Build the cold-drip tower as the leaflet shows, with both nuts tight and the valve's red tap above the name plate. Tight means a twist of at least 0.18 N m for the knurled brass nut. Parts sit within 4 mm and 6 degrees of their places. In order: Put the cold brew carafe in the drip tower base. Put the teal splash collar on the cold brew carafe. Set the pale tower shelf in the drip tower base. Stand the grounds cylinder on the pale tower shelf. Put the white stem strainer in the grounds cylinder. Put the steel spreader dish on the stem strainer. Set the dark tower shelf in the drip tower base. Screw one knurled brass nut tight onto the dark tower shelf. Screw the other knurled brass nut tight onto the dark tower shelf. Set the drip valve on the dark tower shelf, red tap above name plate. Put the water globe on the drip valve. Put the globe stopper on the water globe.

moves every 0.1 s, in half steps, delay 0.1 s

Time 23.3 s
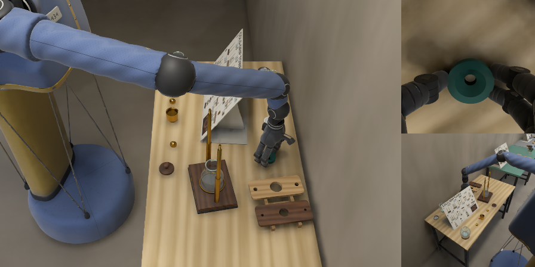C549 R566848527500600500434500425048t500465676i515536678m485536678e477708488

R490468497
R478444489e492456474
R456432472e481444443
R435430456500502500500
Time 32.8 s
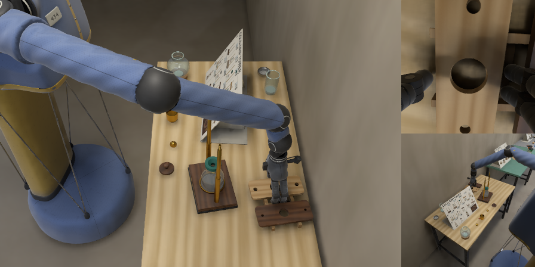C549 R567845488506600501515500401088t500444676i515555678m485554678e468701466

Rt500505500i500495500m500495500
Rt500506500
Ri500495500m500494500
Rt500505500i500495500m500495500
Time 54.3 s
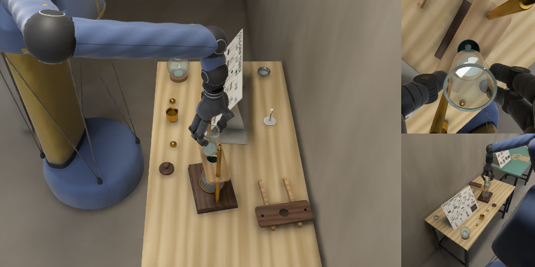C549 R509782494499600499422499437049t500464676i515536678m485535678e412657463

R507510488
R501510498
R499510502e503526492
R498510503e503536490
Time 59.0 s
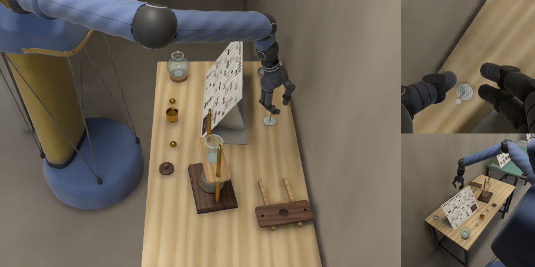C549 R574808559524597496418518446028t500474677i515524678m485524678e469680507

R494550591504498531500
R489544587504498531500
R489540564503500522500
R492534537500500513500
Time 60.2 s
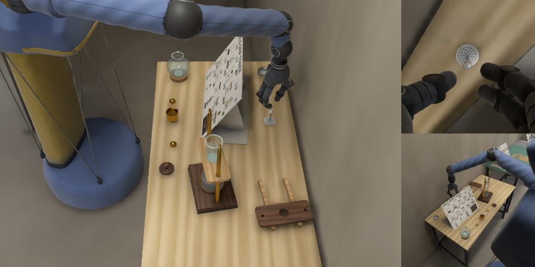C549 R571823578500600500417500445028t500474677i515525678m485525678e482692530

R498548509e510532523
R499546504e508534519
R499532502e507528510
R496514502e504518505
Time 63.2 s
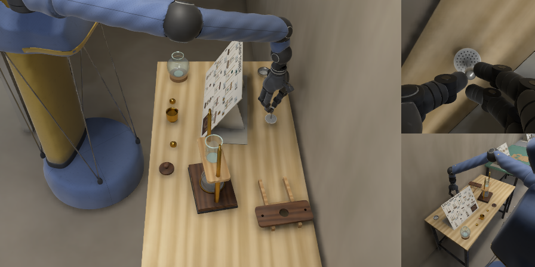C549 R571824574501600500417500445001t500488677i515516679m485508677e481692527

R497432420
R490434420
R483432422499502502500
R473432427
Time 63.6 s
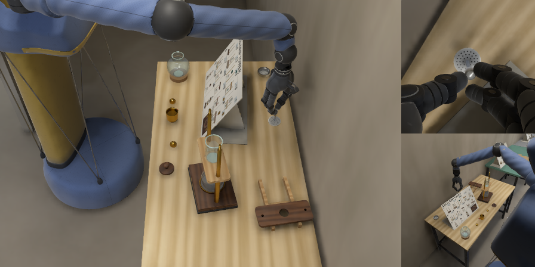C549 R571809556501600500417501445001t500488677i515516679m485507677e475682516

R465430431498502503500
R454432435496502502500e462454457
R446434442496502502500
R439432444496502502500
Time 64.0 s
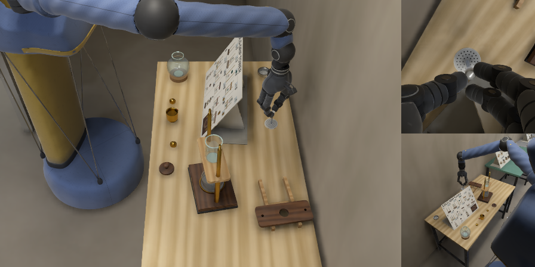C549 R563795540500600498416499446001t500488677i515516679m485507677e465671504

R437434445498504503500
R435436446498504503500
R434438445
R433440447498500503500
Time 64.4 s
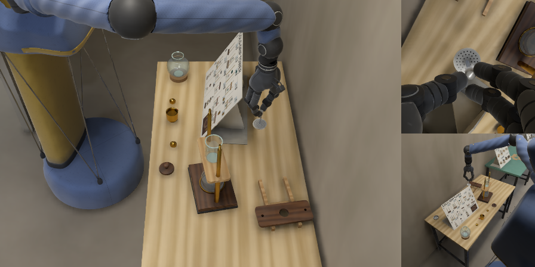C549 R550781527500600496414498448001t500488677i515516679m485507677e452661491

R430442447e441468458
R430444447
R428444446
R427448445t500505498i500491496
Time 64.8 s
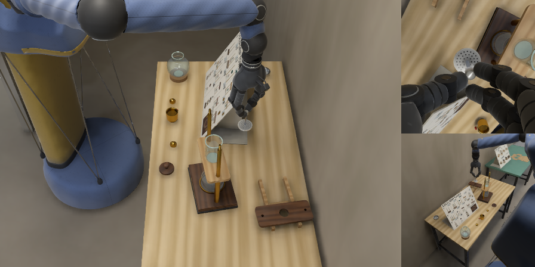C549 R534769514499600495414497448001t500488677i515516679m485507677e436654480

R425456443e428482459
R423470442e428468469
R425482446e434478471
R442500461e450500473
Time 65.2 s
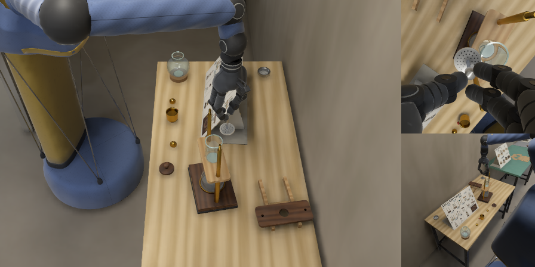C549 R516759499499600495414497448001t500488677i515516679m485507677e414647468

R461514476
R481512488
hold
R499496504499502502500
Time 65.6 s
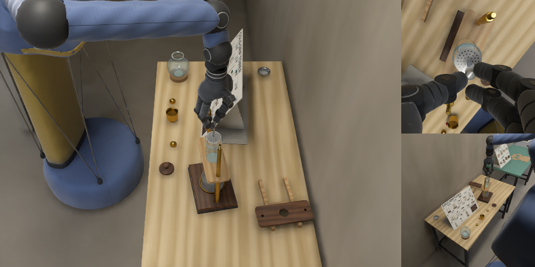C549 R509762494498600495414496448001t500488677i515516679m485507677e410648465

hold
hold
R499506502
R502514501502500501500
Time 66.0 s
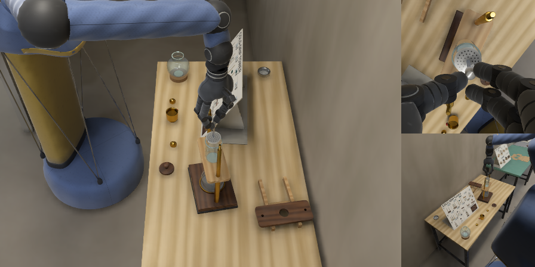C549 R509761494498600495414496449001t500488677i515516679m485507677e410648466

R502514501
R500512503
R498518503
R498528503
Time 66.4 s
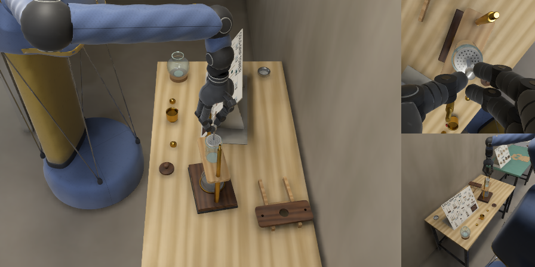C549 R510765494497600496414495449001t500488677i515516679m485507677e411650465

R498538503
R499542502
R499540502
R498532503e507514498
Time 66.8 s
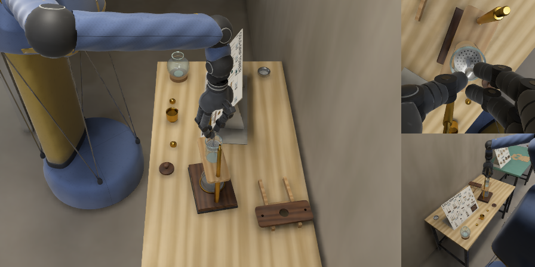C549 R510774494497600496414495449001t500488677i515516679m485507677e413654465

R498524503
R498516503
R498508503
hold
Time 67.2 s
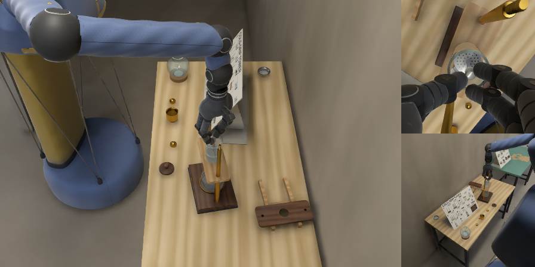C549 R510780494497600496414495449001t500488677i515516679m485507677e415657464

hold
Rt500503499i500494498
Rt500501499i500498499
Rt500499500i500501500m500501500
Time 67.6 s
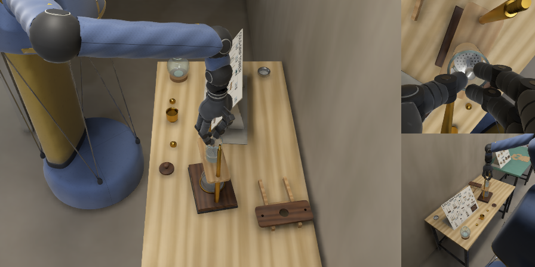C549 R509781494497600496414495449002t500488677i515516679m485507677e415657464

Rt500498500i500502500m500503500
Rt500497500i500503500m500504500
Rt500496500i500504500m500505500
R498498503t500491500i500507500m500510501
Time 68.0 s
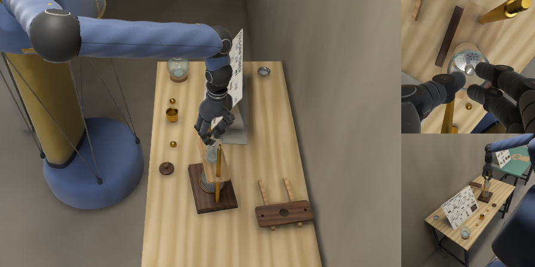C549 R510781494497600496414495449007t500485677i515518679m485510676e415657464

Ri500503499m500510501
Rm500508501
Rt500496500
Rt500497500m500503501
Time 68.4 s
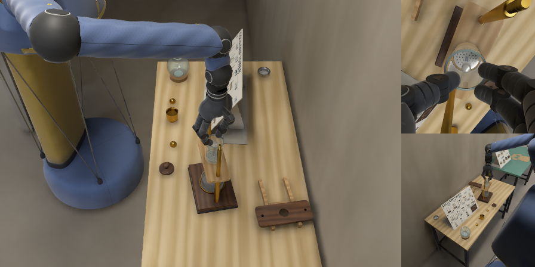C549 R509781494497600496414495449020t500478676i515522678m485520677e415657464

Rt500497500
Rm500503501
hold
Rm500503501
Rm500501500
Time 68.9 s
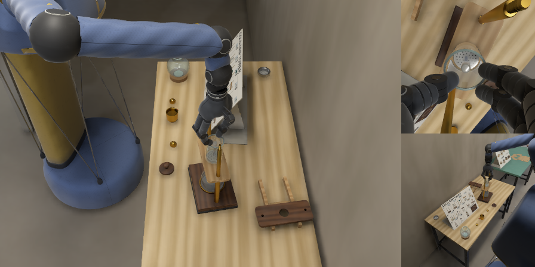C549 R509781494497600496414495449022t500477676i515522678m485521678e415657464

Rt500498501
R508488509498498496500m500499500
R523474520496494492500
R542470537494490485500t500501500
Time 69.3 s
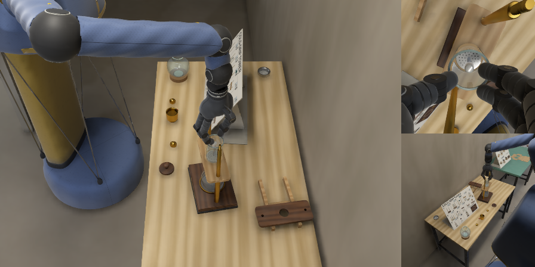C549 R511779495499600495415497448024t500475677i515522678m485522678e415657464

R561482551490488480500
R574496561489486474500e536516515
R580506563489486472500e535536506
R582510564488486469500
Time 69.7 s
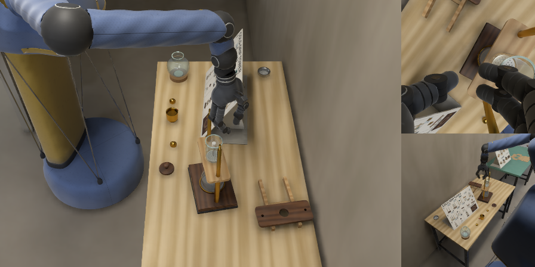C549 R526777506516598489420506440023t500476677i515522678m485522678e420656468

R581512566491486468500
R580510570493486470500
R576508575493486472500
R571506579495484476500e546516529
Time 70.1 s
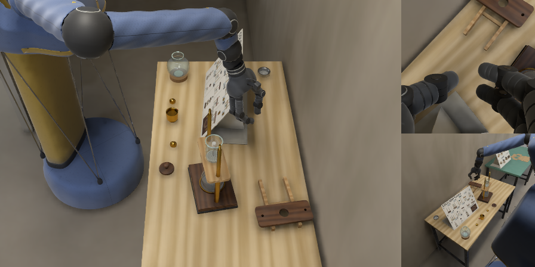C549 R545780520537592485429517431023t500476677i515522678m485522678e430661472

R566502582496482482500e548508536
R559498587495482486500
R551498596499484492500
R541506601501486496500
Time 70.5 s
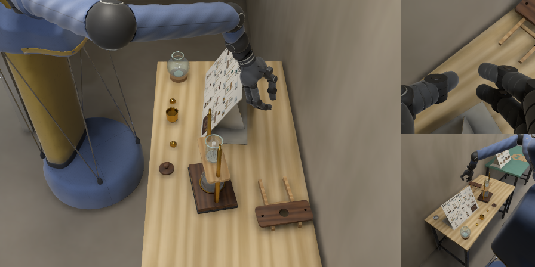C549 R560781539548587487441522422023t500476677i515522678m485522678e442662482

R535518599501488498500e559516555
R533526600502490501500e559520557
R530532600503492502500e560526560
R529534597506496502500e555532557
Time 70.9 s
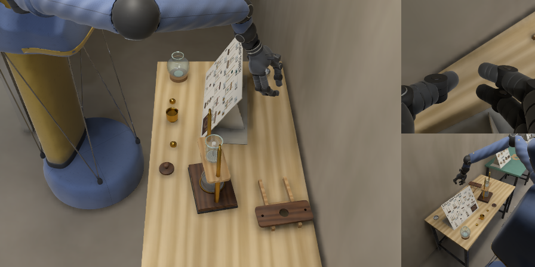C549 R568786561549587492447522418023t500476677i515522678m485522678e455664494

R526538595506498502500e552538557
R525542594506496502500e551540559
R525544596506496502500
R522542597506498502500
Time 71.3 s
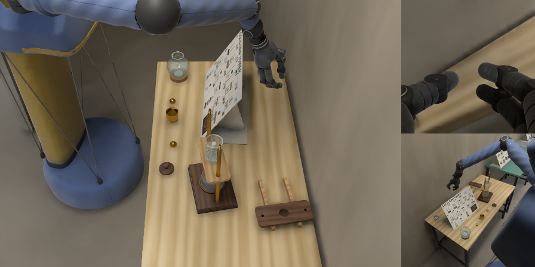C549 R574795582547588497449525418023t500476677i515522678m485522678e468671508

R518546596505498506500
R515546596504498508500t500492500i500508500m500508500
R512546597504498508500t500484500i500517500m500517500
R505546596502496511500t500476500i500524500m500524500e541540586
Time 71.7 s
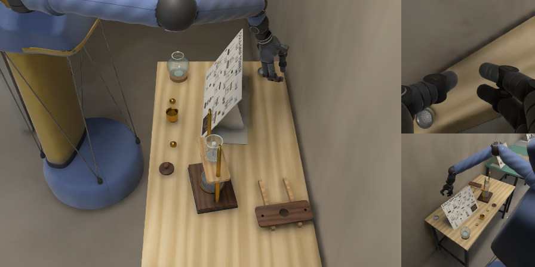C549 R579806603542591501448525418029t500473677i515525678m485525678e478680524

R501546596502496514500i500520500m500520500e541538596
R497546598500496517500i500512500
R491546596499496522500
R485546596498496523500
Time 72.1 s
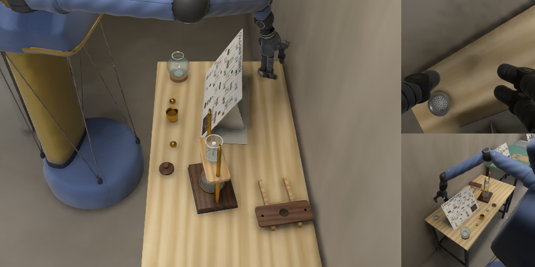C549 R579818624530595503448519417072t500452677i515547678m485547678e487687544

R480548593496498525500t500499500
R477550590497498528500
R479552587495498526500
R483548572496500522500
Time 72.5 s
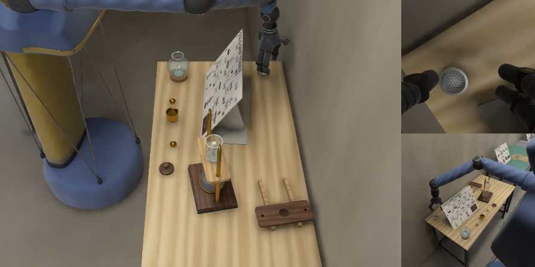C549 R574829644510600501447506415073t500451677i515547678m485547678e492698570

R487542550498500513500
R491526526498500506500
R494510511
hold
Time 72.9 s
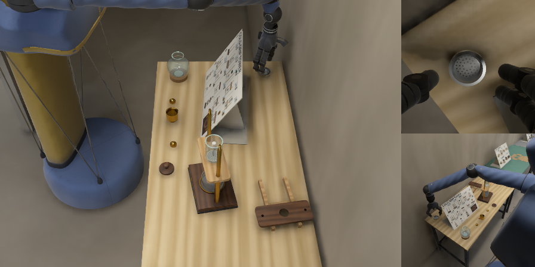C549 R572837654500600500447500415074t500451677i515547678m485547678e493708590

hold
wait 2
R498498499
R498500499
hold
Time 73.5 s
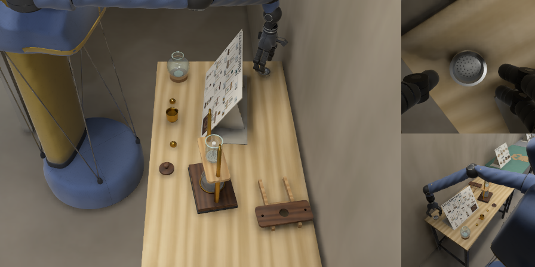C549 R572838654500600500447500415074t500451677i515547678m485547678e493708590

R497498500
hold
hold
R498520503
R499542504t500504500i500496500m500496500
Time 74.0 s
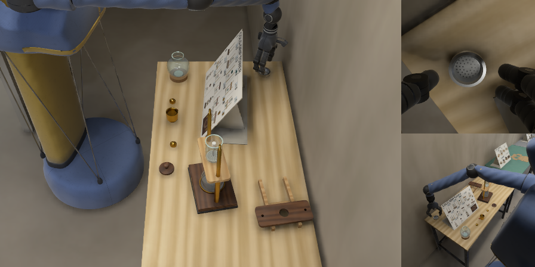C549 R572838653500600500447500415074t500451677i515547678m485547678e493708590

R499550504t500505500i500495500m500495500
R500540500500500500500t500505500
R497522500t500505500i500495500m500495500
R497504500t500505500i500495500m500495500
